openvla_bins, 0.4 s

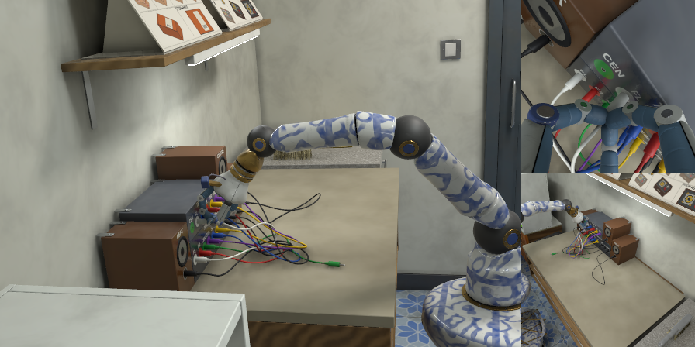R -127 119 1481, -53 77 36, -11 -49 87, 0, tips 0 -9 133, 4 3 130, -8 6 134. Base. Camera 687, -8 -95 -30

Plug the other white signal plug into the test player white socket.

131 127 127 128 128 128 0 128 111 141 146 139 147 110 138 149 128 128 128
